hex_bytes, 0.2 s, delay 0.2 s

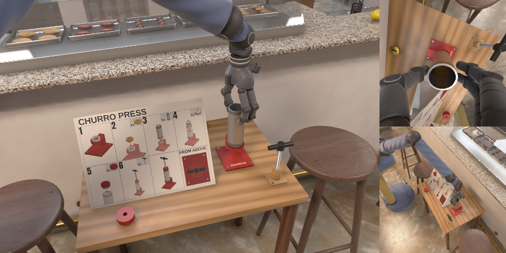R 134 550 852, -1 100 -1, 48 0 -88, 59, tips 0 -42 177, 15 40 178, -15 40 178. Base. Camera 758, -3 57 82, 100 5 0

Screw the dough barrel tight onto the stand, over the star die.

7FA7FD7F48037FF4F29D1800800800800800800800800800800800800
